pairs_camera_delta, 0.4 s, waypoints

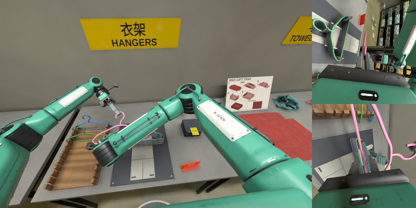R -190 199 604, -7 13 99, -9 -99 12, 30. L -215 51 633, 63 77 -5, 8 -13 -99, 6. Base. Camera 743, 0 -73 -68

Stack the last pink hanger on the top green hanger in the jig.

R: position x=+0 y=+0 z=+3 rotation rx=-0.1 ry=+0.6 rz=+0.0 grip=-30 | L: position x=-1 y=-1 z=+0 rotation rx=+0.2 ry=-0.1 rz=-0.1 grip=-6 | base forward=+0 left=+0 turn_left=+0.0
